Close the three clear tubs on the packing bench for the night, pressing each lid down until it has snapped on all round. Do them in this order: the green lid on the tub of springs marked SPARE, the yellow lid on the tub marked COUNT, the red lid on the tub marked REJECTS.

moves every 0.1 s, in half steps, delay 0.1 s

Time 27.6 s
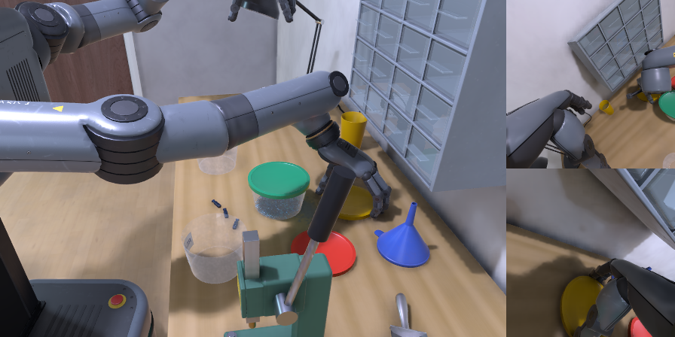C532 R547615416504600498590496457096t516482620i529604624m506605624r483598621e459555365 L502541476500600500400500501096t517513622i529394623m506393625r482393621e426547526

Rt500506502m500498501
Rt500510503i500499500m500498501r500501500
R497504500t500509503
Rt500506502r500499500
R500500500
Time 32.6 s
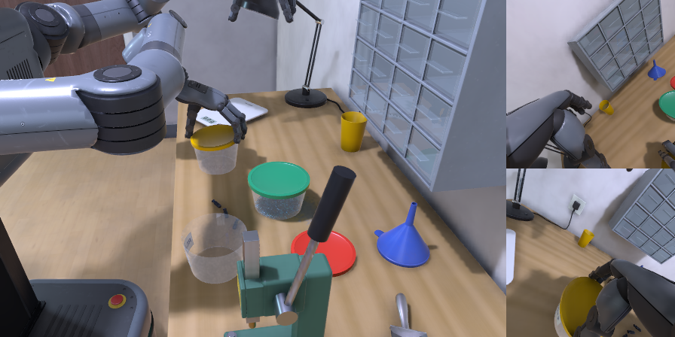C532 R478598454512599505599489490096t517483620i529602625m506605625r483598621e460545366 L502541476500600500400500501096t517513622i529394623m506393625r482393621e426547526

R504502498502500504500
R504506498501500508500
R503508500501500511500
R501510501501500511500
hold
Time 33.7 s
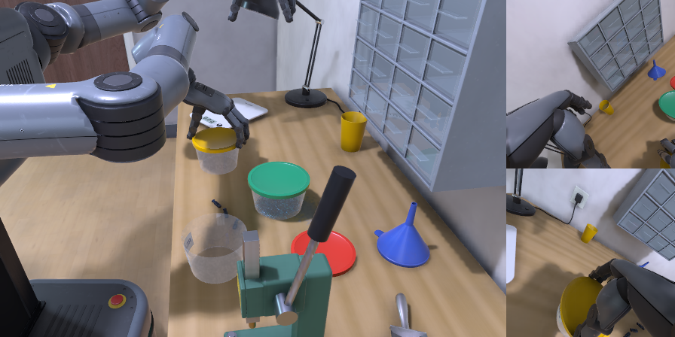C532 R479600454504600506599497490096t516484621i529602625m506604625r483598621e460547365 L502541476500600500400500501096t517513622i529394623m506393625r482393621e426547526

R501518499499500501500i500486503m500489500r500495501
R501524499t501530506i500486503
R501528499500500503500i500486503
R500532497t502531506m500490501r500497500
R499536499
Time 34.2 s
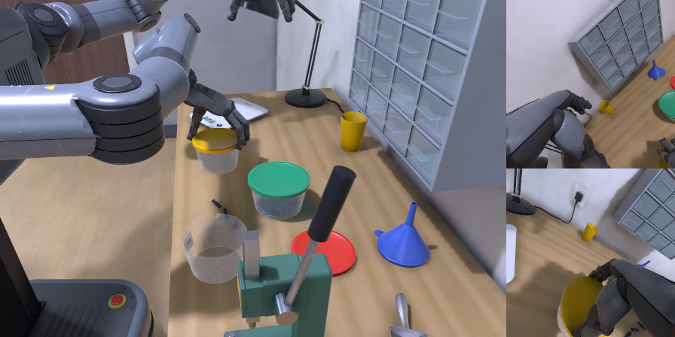C532 R479601454503600507599498489096t515484620i529602625m506604624r483598621e460548364 L502541476500600500400500501096t517513622i529394623m506393625r482393621e426547526

R499540499
R501540499
R501540499
hold
Ri499485503r500495501
hold
Rt501529506i499487503m500491502r500496501
R500532497t501523506i499490503m500492502
R500524497t501519505i500493502m500494502r500497500
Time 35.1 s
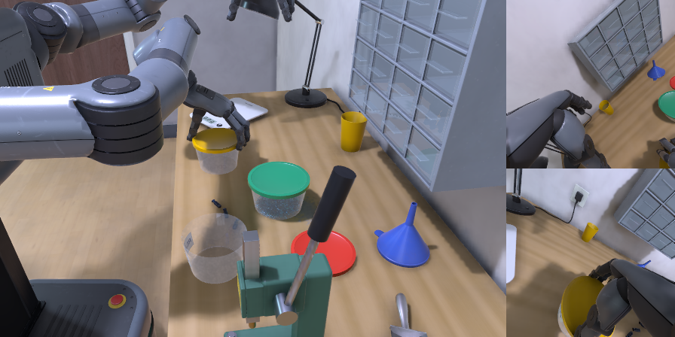C532 R479601454503600507599498489096t516483620i529602625m506604623r483598621e460548364 L501541475500600500400500501096t517513622i529394623m506393625r482393621e426547526

R500512500499500499500t501516505i500493502r500498500
R499502499t501514504i500495501m500495501
R499496499499500499500t501513504i500496501
R500494500t501512504m500496501
R500494500t501511504i500498501
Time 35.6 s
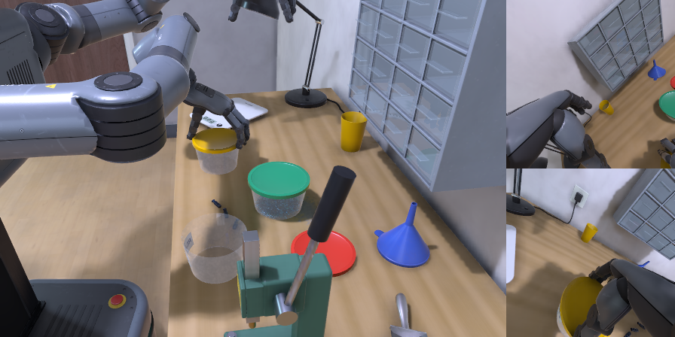C532 R479600454503600507599498489096t516484620i529602625m506604624r483598621e460547364 L502541476500600500400500501096t517513622i529394623m506393625r482393621e426547526

Rt501510503
Rt500510503
Rt499509503
Rt499510503i500496501
R500502500t499513504i500495501m500494500
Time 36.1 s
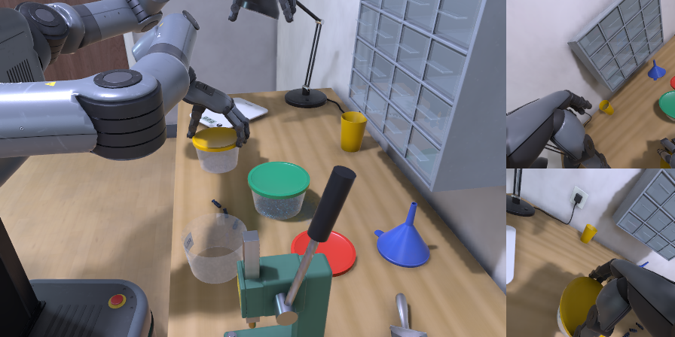C532 R479599454504600506599497489096t516484621i529602625m506604625r483598621e460546364 L502541476500600500400500501096t517513622i529394623m506393625r482393621e426547526

R500504500
Rm500495500e499512501
R500502500t500509503i500497501m500497501
R499502499t500503501i500499500m500499500r500499500
Rt500499500i500501500m500500501r500501500
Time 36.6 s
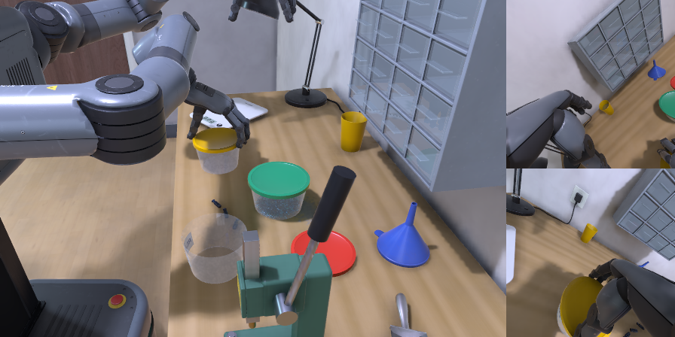C532 R479600454504600506599497489096t516484621i529602625m506605624r483598621e460548364 L502541476500600500400500501096t517513622i529394623m506393625r482393621e426547526

Rt500498499m500501500r500501500
Rt500498499i500502500m500502500r500502500
Rt500497498i500502499m500502499r500503500
Rt500496497i501506497m500507497r499507500
Rt501491495i502515492m500511494r498516495
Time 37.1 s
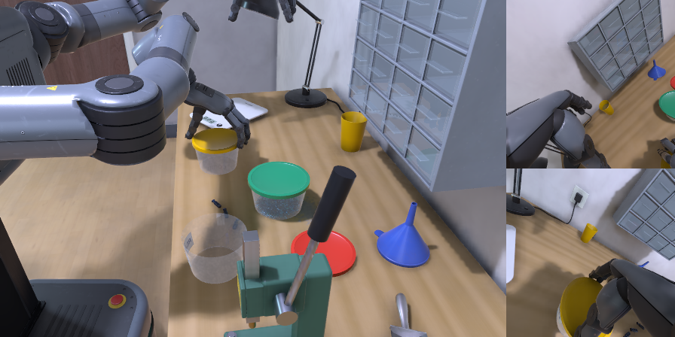C532 R479600454504600506599497489096t515480618i529603625m506607624r483601621e460548364 L502541476500600500400500501096t517513622i529394623m506393625r482393621e426547526

Rt501495497m500510494
Rt501497499i501512493m500506496r499511494
Ri501508495
Ri501506496
R500498500t500501500i501505496r500501500
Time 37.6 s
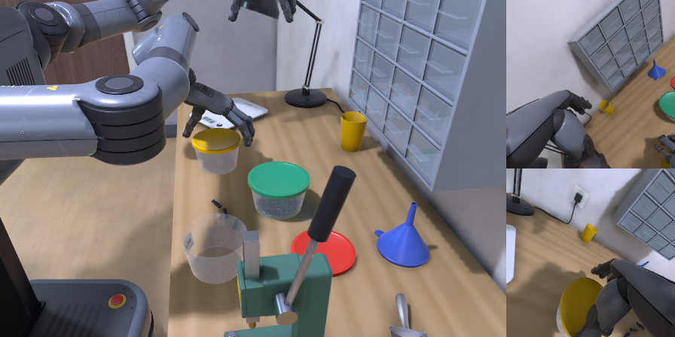C532 R479600454504600506599497489096t516474616i530615620m506618618r481617615e460548364 L502541476500600500400500501096t517513622i529394623m506393625r482393621e426547526

R500486500
R501472499
R506464484i500504497
R512464468499504501500
R523470443499506501500
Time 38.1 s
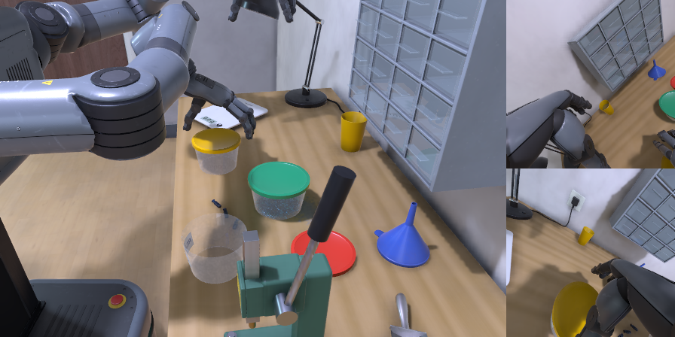C532 R480595453504600506599497489096t517476616i530616619m506618618r481618615e460545363 L502541476500600500400500501096t517513622i529394623m506393625r482393621e425547526

R532476422497508500500
R537486410497510500500
R539492404497510500500e493502417
R541500405497510500500e489504421
R541506405499512501500
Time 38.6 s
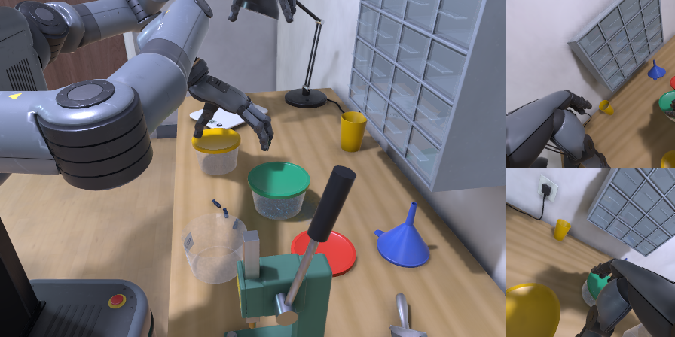C532 R489589429504600504598497481096t517476616i530616619m506618618r481618615e460542344 L502541476500600500400500501096t517513622i529394623m506393625r482393621e425547526

R542508407499512501500
R543512410497510500500
R544518411497510500500
R548522412497510500500
R553524416497512500500
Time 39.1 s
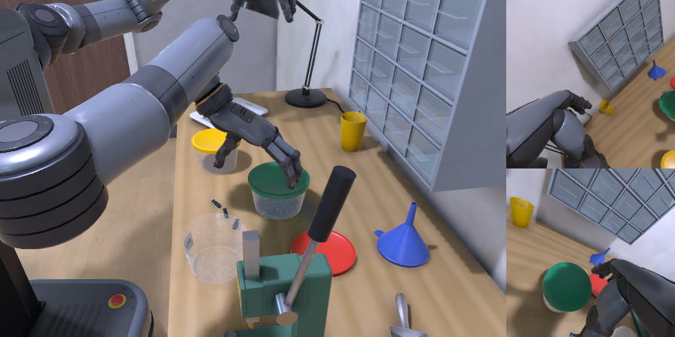C532 R501593404504600502596497471096t517476616i530616619m506618618r481618615e454542324 L502541476500600500400500501096t517513622i529394623m506393625r482393621e426547526

R556530419497512500500
R563536425497512500500
R567540436497510500500
R570542457499510499500
R568542475499510499500
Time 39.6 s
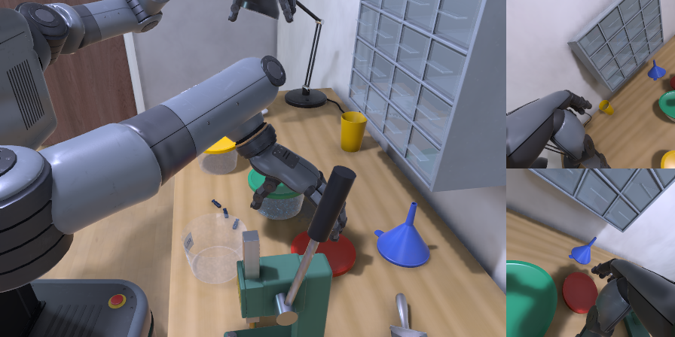C532 R518602383503600500592497461096t517476616i530616619m506618618r481618615e449545315 L502541476500600500400500501096t517513622i529394623m506393625r482393621e426547526

R552534493499508499500
R534522504
R516508506
R504502501
hold
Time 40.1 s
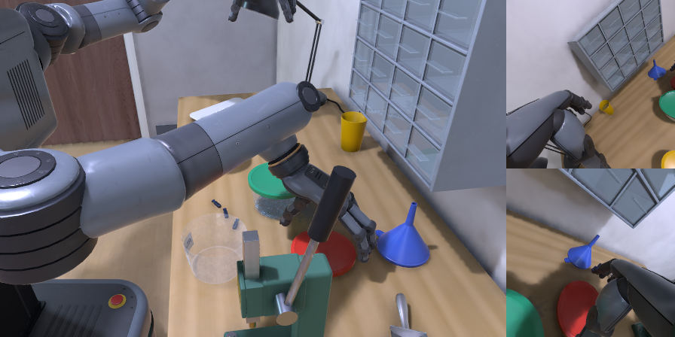C532 R529608382503600499590496457096t517476616i530616619m506618618r481618615e452549321 L502541476500600500400500501096t517513622i529394623m506393625r482393621e426547526

hold
R500512500
R501526499500500503500t500503501i499495502m500498502r500497502
R501534496t500505502m500496503r501494503
R501532496m500496503
R500520497t500501500i500501499m500499500r500497502
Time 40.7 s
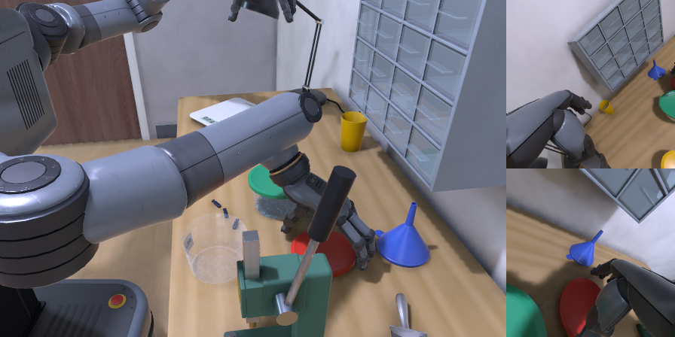C532 R529613381502600499590498457096t517478617i529610622m506617619r481616616e452551321 L502541476500600500400500501096t517513622i529394623m506393625r482393621e426547526

R500510500t500503501i500500499m500500499r500499501
Rt500502501i500504497m500498501e497510497
Rt500501500i500502498m500498501
R500504500500500500500t500504501i500500499m500497502
Rt500498499i500503498m500499501
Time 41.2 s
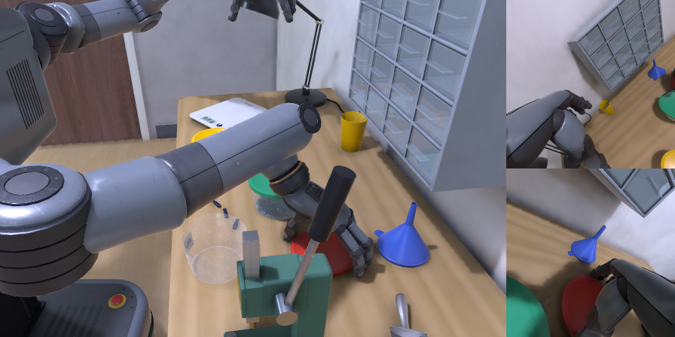C532 R529616381503600499590497457096t517481618i529607623m506614620r481612618e452553321 L502541476500600500400500501096t517513622i529394623m506393625r482393621e426547526

Rt500500501i500496501r501491503
Rt500501500
R497502500t500502501i500496502m500499501
R497502500500500500500t500503501m500498501r500496501
Ri500497501
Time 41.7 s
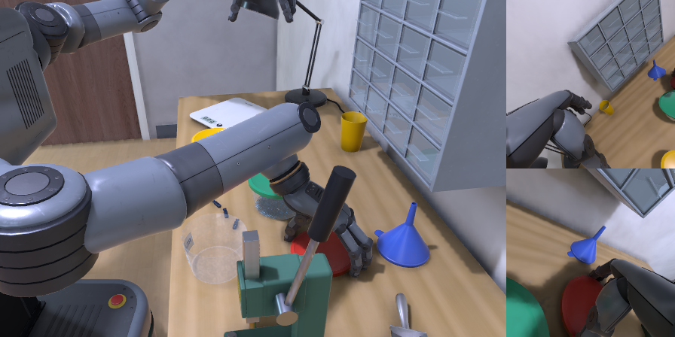C532 R529616381503600499590496457096t517482618i529605624m506612622r482604621e452553321 L502541476500600500400500501096t517513622i529394623m506393625r482393621e426547526

Ri500496502
R500500500
hold
hold
hold
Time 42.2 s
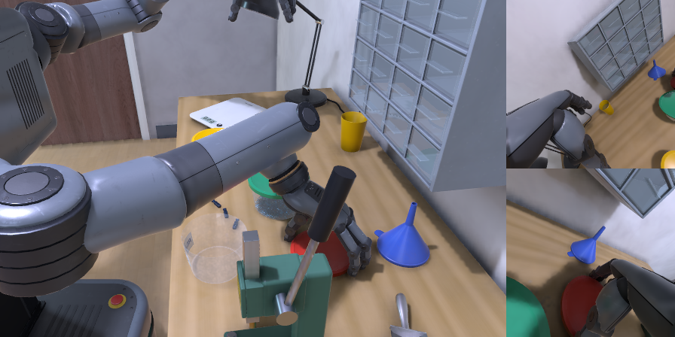C532 R529616381504600499590496457096t517482619i529604624m506611622r482602621e452553321 L502541476500600500400500501096t517513622i529394623m506393625r482393621e426547526

hold
R500498500
R500494500
R500488500
R500480500
R499470499
R499464499
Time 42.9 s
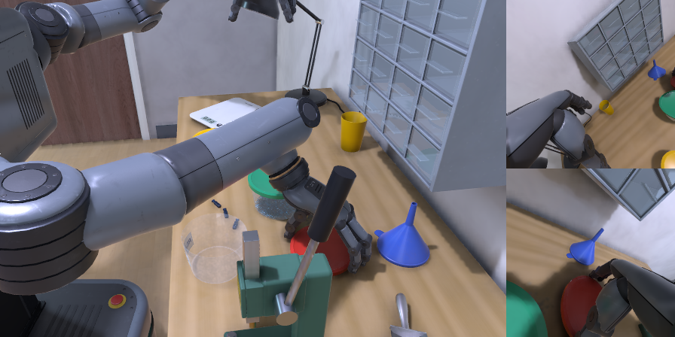C532 R529613381503600499590496457096t516482619i529603624m506611622r482602621e452552321 L502541476500600500400500501096t517513622i529394623m506393625r482393621e426547526

R500470500
R501480501
R500490500
hold
hold
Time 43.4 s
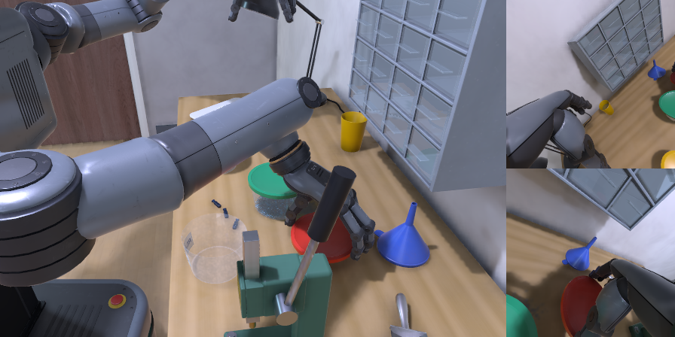C532 R529607381503600499590496457096t516482619i529603624m506611622r482602621e452549320 L502541476500600500400500501096t517513622i529394623m506393625r482393621e426547526

hold
R500512500
R500522500
R499532501
R499536501
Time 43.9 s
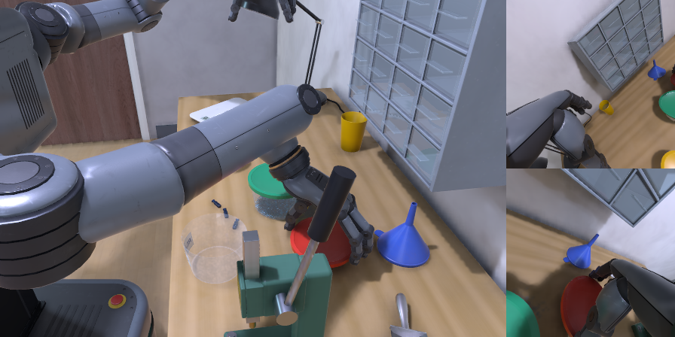C532 R529609381503600499590496457096t516482619i529603624m506611622r482602621e452550320 L502541476500600500400500501096t517513622i529394623m506393625r482393621e426547526

R500530500
R500520500i500499500
Rt500501500i500499500
R500502500t500499500i500501500m500501500r500501500
Rt500499499i500502499m500502499r500502500
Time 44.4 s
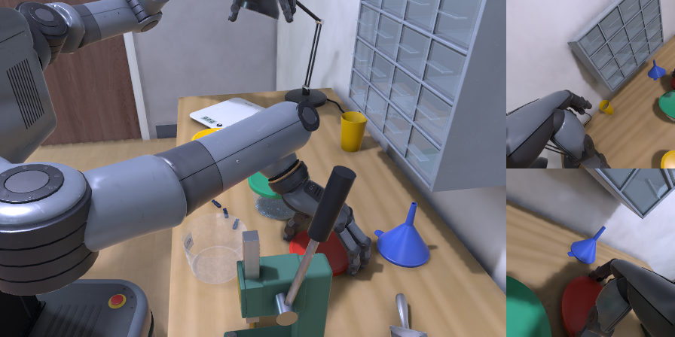C532 R529615381504600499590496457096t516481618i529603625m506611622r482602621e452552321 L502541476500600500400500501096t517513622i529394623m506393625r482393621e426547526

Rm500498502r500498500
R499502499m500491502r500496500
Rt501499500m500488502
Rm500487501r500496500
Rm500491501r500495500
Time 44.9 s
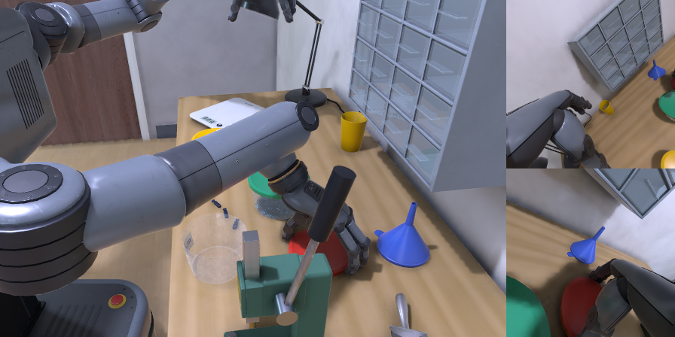C532 R529615381504600498590496457096t517479617i529602625m506606623r483599621e452552321 L502541476500600500400500501096t517513622i529394623m506393625r482393621e426547526

Rm500493501
Rt500499499m500493501
hold
hold
Rt500501501i500501500m500498501r500501500
Rt500503501i500499500m500497501
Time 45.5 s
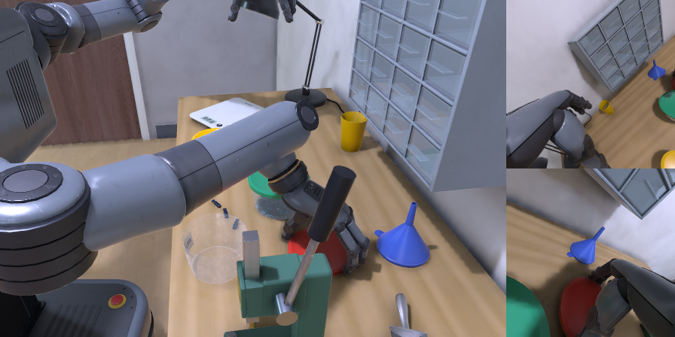C532 R529615381504600498590495457096t517478617i529601625m506602624r483595621e452552321 L502541476500600500400500501096t517513622i529394623m506393625r482393621e426547526

hold
hold
R500502500500500500500t500503501r500499500
R500500500
R500496500m500496500
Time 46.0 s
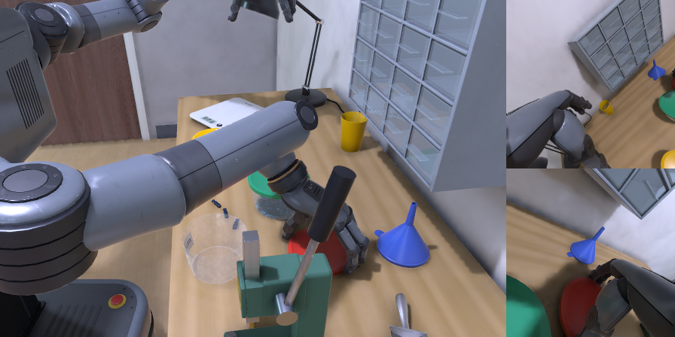C532 R529615381504600498590495457096t517479617i529601625m506602624r483596621e452552321 L502541476500600500400500501096t517513622i529394623m506393625r482393621e426547526

R500492500t499502501
R500484500
R500478500
R500472500
R500468500
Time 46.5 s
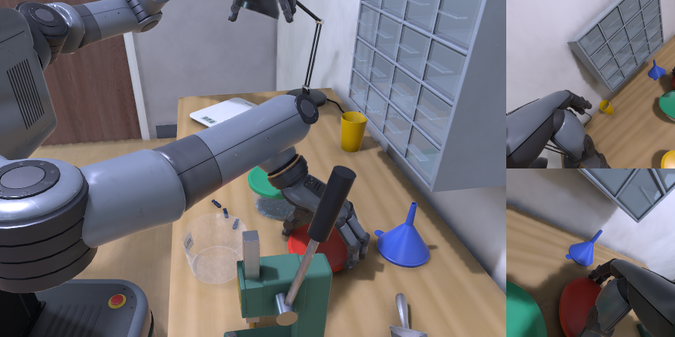C532 R529612381504600498590495457096t517479617i529601625m506601624r483595621e452551321 L502541476500600500400500501096t517513622i529394623m506393625r482393621e426547526

R500472500
R500482500
R500492500
hold
hold
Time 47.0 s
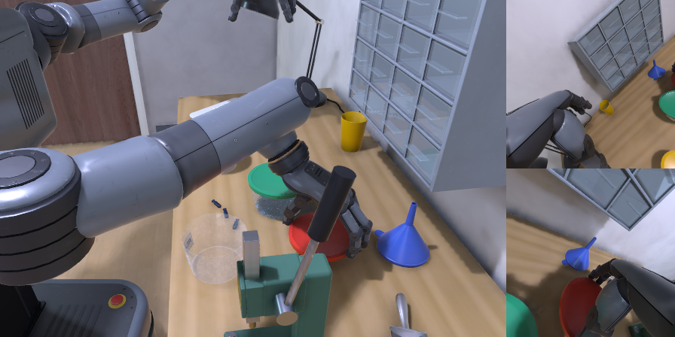C532 R529606381504600498590495457096t517479617i529601625m506601624r483595621e452548320 L502541476500600500400500501096t517513622i529394623m506393625r482393621e426547526

R490488499
R479474497499500499500
R458456493
R439444491496500499500
R423442491496500499500
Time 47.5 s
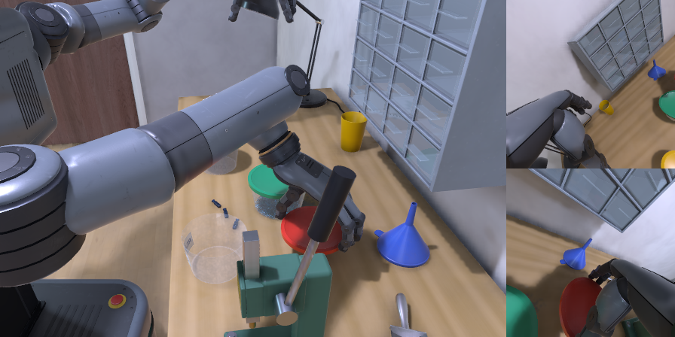C532 R524601380505600498590494457096t517479617i529601625m506601624r483595621e450545317 L502541476499600500400499501096t517513622i529394623m506393625r482393621e426547526

R410448490496500499500
R400464489496500499500
R396482488496500499500e473488468
R401502488496502499500
R411516488
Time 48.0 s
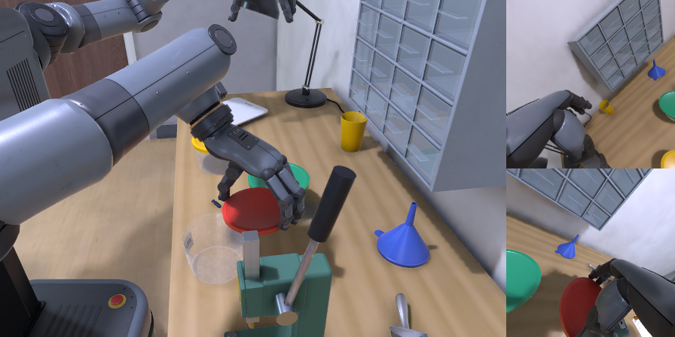C532 R502590378508600494590491457096t517479617i529601625m506601624r483595621e442538307 L502541476499600500400499501096t517513622i529394623m506393625r482393621e426547526

R433522491497500500500t501503501m500496501
R459518495
R481510497
hold
hold
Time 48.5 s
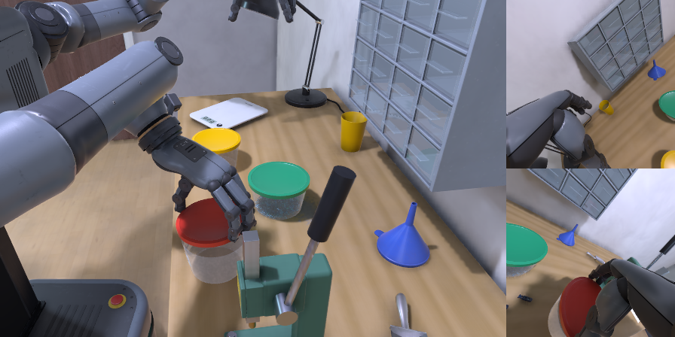C532 R484594376509599492589488457096t517479617i529601625m506601624r483595621e439539303 L502541476500600500400500501096t517513622i529394623m506393625r482393621e426547526

hold
R499508501496500499500
R497514503494500498500
R499516501494500498500
R499516501496500499500
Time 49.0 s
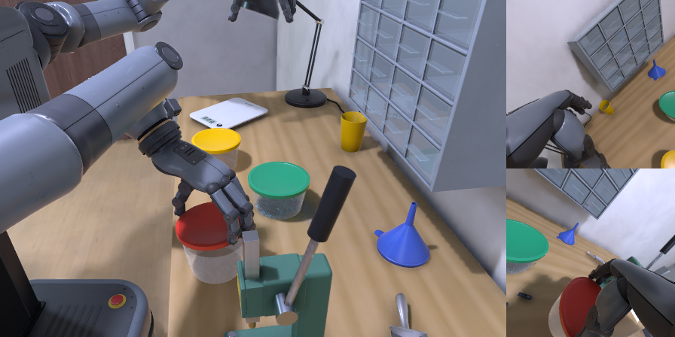C532 R484595376510599490589487457096t518479617i529601625m506601625r483595621e440539304 L502541476500600500400500501096t517513622i529394623m506393625r482393621e425547526

R500512500
R501508499
R504504498t499502501
R507502495
R507500495
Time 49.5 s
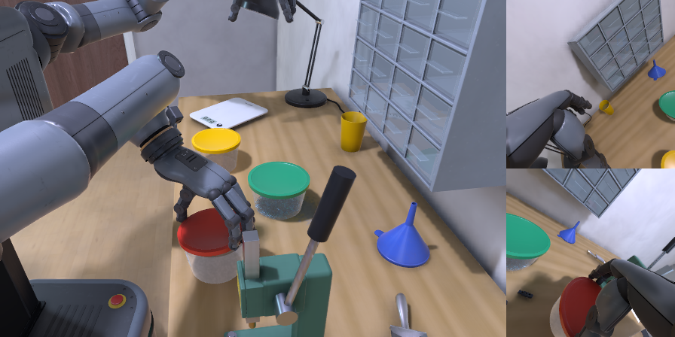C532 R484598375510599488589486457096t517479617i529601625m506601625r483595621e441541305 L502541476500600500400500501096t517513622i529394623m506393625r482393621e425547526

R505500497
R504502498501500501500
R504506498503500505500
R501510499505500510500
R501510499505500510500
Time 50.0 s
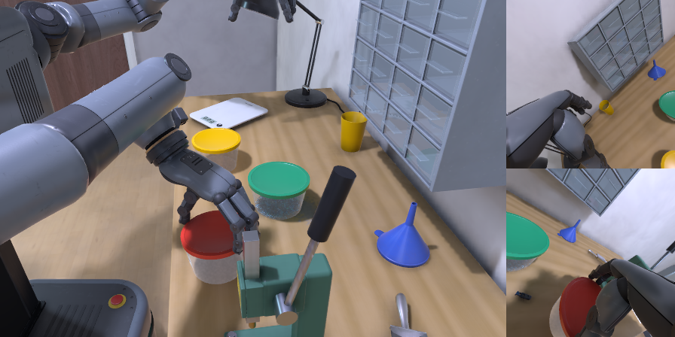C532 R486599375507599489590489457096t517479617i528601625m506601625r483595621e440541304 L502541476500600500400500501096t517513622i529394623m506393625r482393621e426547526

R501506499503500505500
R500504500
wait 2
R499506501t500508503i500496501m500495500
Rt500517505i499491502m500492500
R500508500500500503500t500525506i499486503m500489500
R500510500i499485503m500487500
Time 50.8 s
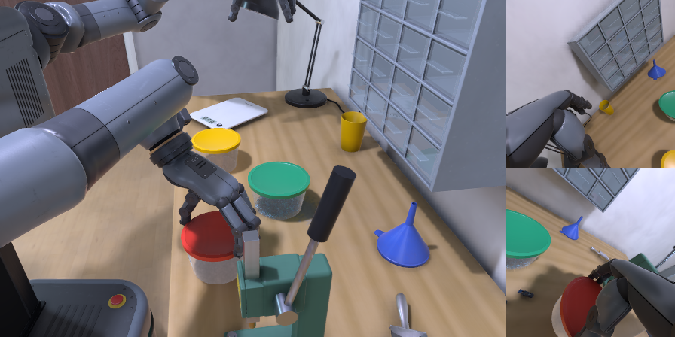C532 R486600375504600492590493457096t517480618i528600625m506602624r483595621e440541303 L502541476500600500400500501096t517513622i529394623m506393625r482393621e425547526

R501514499t499520504i499483503m500485501r500495500
R501518499
R500522497m500483501
R500528497t500522503i499484503m500486501
R500534497
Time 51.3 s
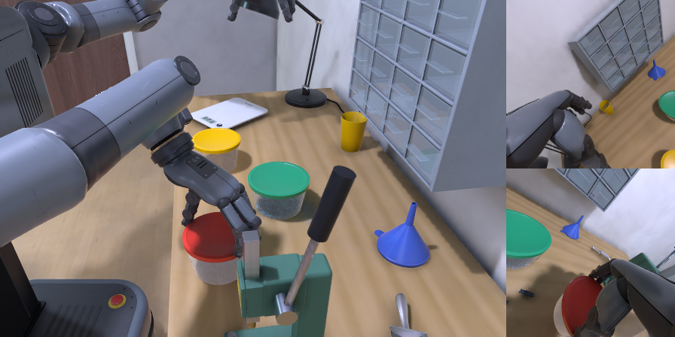C532 R486600375502600492590494457096t516484621i529602625m506604624r483596621e440541303 L502541476500600500400500501096t517513622i529394623m506393625r482393621e425547526

R500538497499500501500
R501542496
R501544496
hold
R507504498501500501500
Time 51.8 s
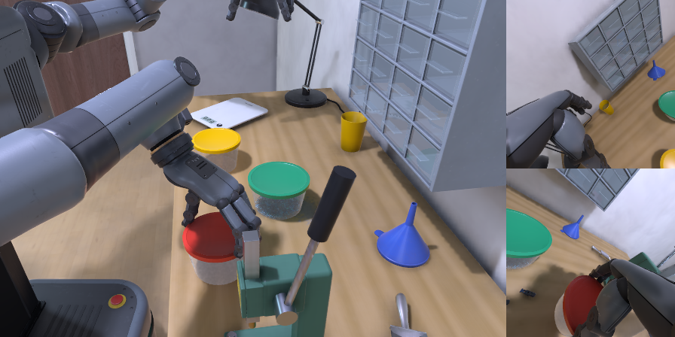C532 R485601375502600492590494456096t516485621i529603624m506606623r483597620e440542304 L501541476500600500400500501096t517513622i529394623m506393625r482393621e425547526

hold
hold
Rr500498501
hold
R499508499r500496501
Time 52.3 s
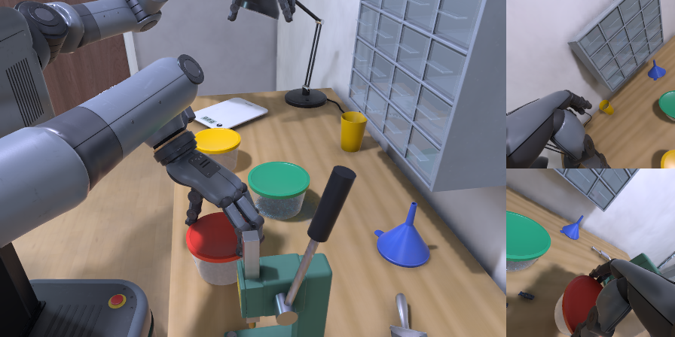C532 R487600375502600493590495456096t516487622i529604624m506606623r483596621e440541304 L502541476500600500400500501096t517513622i529394623m506393625r482393621e426547526

R499506499
R499504499
hold
R500504500t499515502i499484504m500485501r500497500
Rt499510501i499487503m500487501
R499504501t499506500i499489503m500488501r500498500
Rt499502499i500492502m500489501r500499500
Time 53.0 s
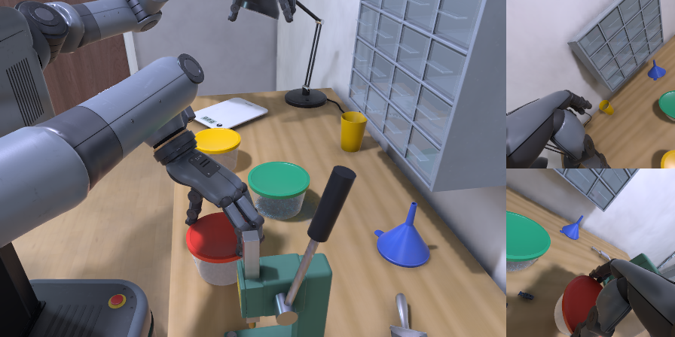C532 R487600375502600493590495456096t517487622i529604624m506606623r483595621e440541304 L502541476500600500400500501096t517513622i529394623m506393625r482393621e426547526

R497502500t499499498i500495501m500491501r500501500
R497496500m500492501
R500492500t500504501
R500492500i500499500m500495500r500499500
Rt500505502i501500500m500496500
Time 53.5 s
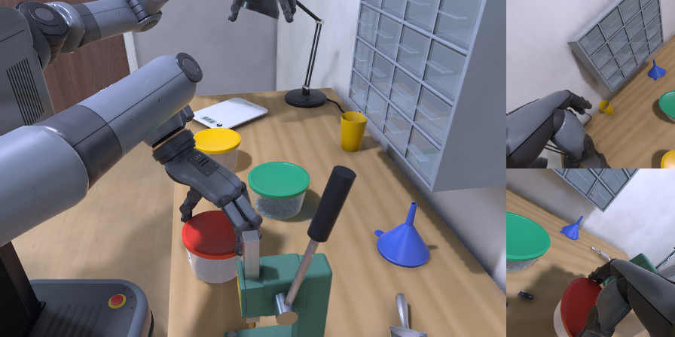C532 R486599375502600493590495456096t516481618i528599625m506602624r483596621e440541304 L502541476500600500400500501096t517513622i529394623m506393625r482393621e426547526

hold
Ri500501500
hold
Rm500496500
Rt500504501
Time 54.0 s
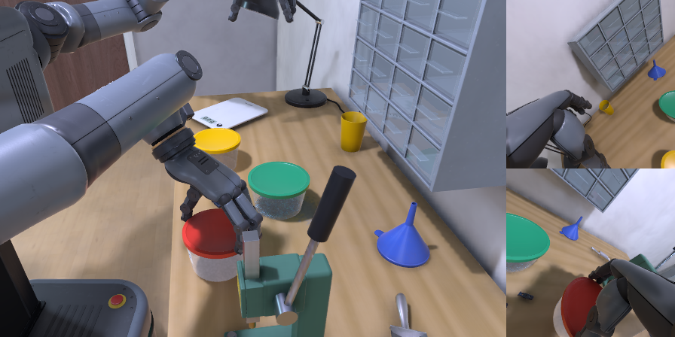C532 R486599375502600493590495456096t516481619i529601625m506603624r483595621e440541303 L502541476500600500400500501096t517513622i529394623m506393625r482393621e426547526

hold
Rt500507502i500498501
R500504500500500497500t500510503i500497501
R500508500498500496500i500496501m500494501
R500510500498500496500
